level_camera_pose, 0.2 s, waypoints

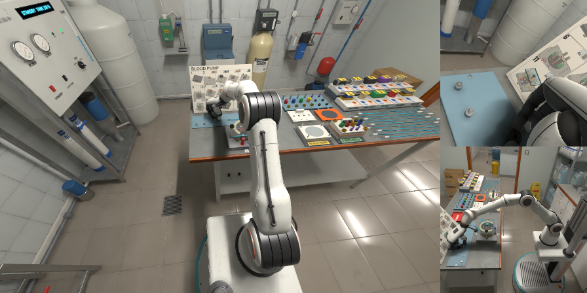R -42 663 800, 0 100 0, -65 0 76, 7, tips 25 46 153, 25 86 156, 9 62 92, -14 58 83, -30 58 75. Base. Camera 671, 0 77 64, 100 0 0
R489666450500600500435500576007t500500500i500500500m500500500r500500500l500500500 B500500500

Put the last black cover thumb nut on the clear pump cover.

R491657449500600500436500577000t501513495i502486493m500501498r500501498l500501498
